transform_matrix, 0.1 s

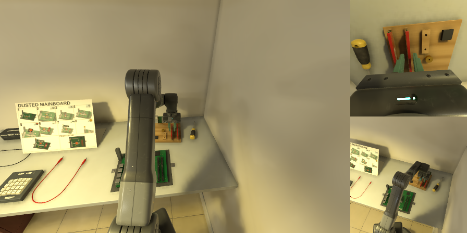R 545 -363 52, 0 1 -100, 48 88 0, 22. Base. Camera -90 -44 651, 72 -39 -57, -48 -88 0
matrix: -0.879 0.476 -0.002 0.545 0.476 0.879 0.006 -0.363 0.004 0.004 -1.000 0.052; gripper: 0.022
base: 0.000 0.000 0.000

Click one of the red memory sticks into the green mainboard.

matrix: -0.879 0.476 0.000 0.545 0.476 0.879 0.005 -0.363 0.002 0.004 -1.000 0.052; gripper: 0.000
